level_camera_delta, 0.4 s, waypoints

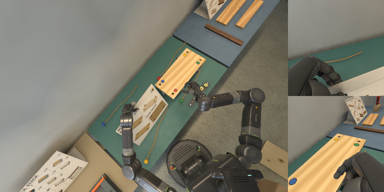R 151 1032 395, -60 74 29, 43 0 90, 23, tips 15 21 125, 15 73 125, 6 44 75, -10 41 66, -21 39 60. L -202 1047 262, 44 87 24, 78 -24 -58, 8, tips 15 -36 125, 24 -59 126, 6 -59 126, -10 -40 66, -21 -39 60. Base. Camera 2162, -12 94 32, 99 13 0

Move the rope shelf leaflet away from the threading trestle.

R500500500500500500501t500499500i500500500m500500500r500500501l500500500 L511491492500500500492t500494500i500504500m500508500r500500500l500500500 B500500500
